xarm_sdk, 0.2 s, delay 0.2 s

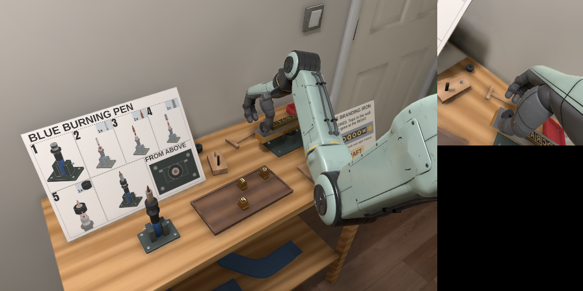R 703 -32 948, 0 0 -100, 96 29 0, 47, tips 19 22 149, 30 88 150, 8 88 150, -13 49 79. Base. Camera -63 294 1532, 75 -19 -63, -26 -96 -2
arm.set_servo_cartesian([702.7, -32.2, 948.3, 179.8, 0.2, 106.7])
arm.set_gripper_position(347)
arm.move_thumb(18.9, 21.7, 148.7)
arm.move_index(30.4, 87.6, 149.8)
arm.move_middle(7.8, 88.0, 149.8)
arm.move_ring(-13.3, 48.8, 79.5)
base.move(0.0, 0.0, 0.0)

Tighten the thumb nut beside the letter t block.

arm.set_servo_cartesian([730.2, -22.9, 948.4, 179.7, -0.3, 106.7])
arm.set_gripper_position(314)
arm.move_thumb(19.2, 25.7, 148.8)
arm.move_index(30.4, 88.1, 150.0)
arm.move_middle(7.7, 87.9, 149.8)
arm.move_ring(-13.2, 48.7, 79.3)
base.move(-0.1, 0.0, 0.0)
